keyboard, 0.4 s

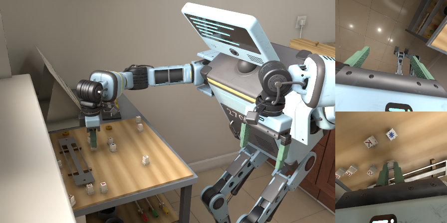R -254 649 1068, 0 100 -1, 28 -1 -96, 15. L 261 468 743, 0 100 0, -57 0 82, 110. Base. Camera 697, 1 43 90, 100 -3 0

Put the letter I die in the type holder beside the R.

R> r34 w44 q8 x15
